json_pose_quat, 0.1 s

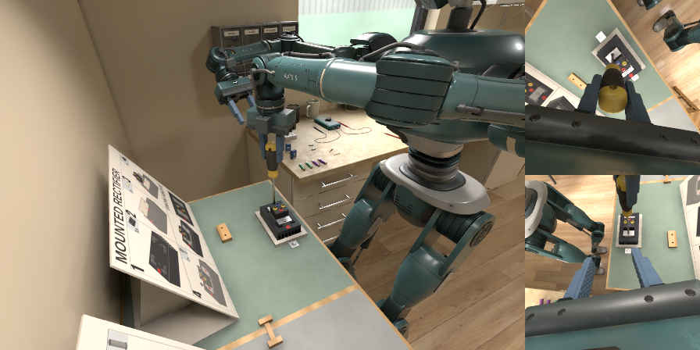R 406 -285 265, -19 70 -68, 97 26 -1, 54. L 410 -119 215, 0 0 -100, -59 81 1, 32. Base. Camera 647 416 528, -31 -79 -54, -92 39 -5
{"right": {"position": [0.406, -0.285, 0.265], "rotation": [0.319, -0.562, -0.725, -0.238], "gripper": 0.054}, "left": {"position": [0.410, -0.119, 0.215], "rotation": [0.002, 0.311, -0.950, -0.003], "gripper": 0.032}, "base": [0.000, 0.000, 0.000]}

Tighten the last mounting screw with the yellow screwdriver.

{"right": {"rotation": [0.319, -0.561, -0.726, -0.238]}, "left": {"position": [0.410, -0.119, 0.211], "rotation": [0.000, 0.208, -0.978, -0.002], "gripper": 0.001}}
